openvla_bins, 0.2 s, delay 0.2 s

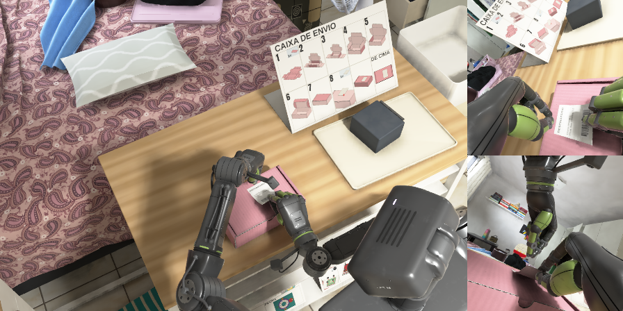R 105 119 1443, -39 -32 86, -16 -90 -41, 0, tips 16 40 123, 17 49 125, 6 45 62, -10 43 56, -22 41 51. L 61 65 1457, 8 54 84, -38 79 -48, 0, tips 16 -41 123, 17 -51 124, 6 -44 71, -10 -40 63, -21 -39 57. Base. Camera 1347, -5 -58 -81

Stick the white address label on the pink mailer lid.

128 128 128 128 128 128 0 128 128 128 128 128 128 128 128 128 128 128 128 128 128 128 128 128 128 128 128 128 0 128 134 131 127 121 131 128 128 129 128 128 130 128 128 129 128 128 128
